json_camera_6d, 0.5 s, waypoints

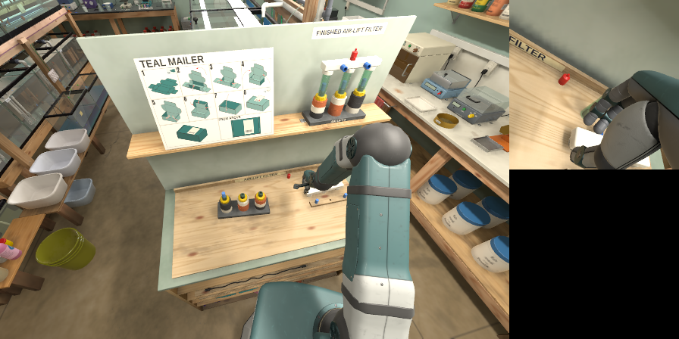R 239 86 949, 0 65 76, 11 -75 65, 29, tips 15 25 125, 22 68 125, 4 69 125. Base. Head 14 49. Camera 1808, 0 -65 -76
{"arm": {"position": [0.239, 0.086, 0.949], "rotation": [-0.994, -0.087, 0.069, 0.111, -0.755, 0.646], "gripper": 0.029, "thumb": [0.015, 0.025, 0.125], "index": [0.022, 0.068, 0.125], "middle": [0.004, 0.069, 0.125]}, "base": [0.000, 0.000, 0.000], "head": [0.236, 0.864]}

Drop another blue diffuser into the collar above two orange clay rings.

{"arm": {"position": [0.431, 0.101, 0.998], "rotation": [-0.916, -0.304, 0.261, 0.401, -0.697, 0.594], "gripper": 0.028, "thumb": [0.016, 0.024, 0.124], "index": [0.022, 0.068, 0.125], "middle": [0.004, 0.069, 0.125]}, "base": [0.000, 0.000, 0.000], "head": [0.236, 0.864]}
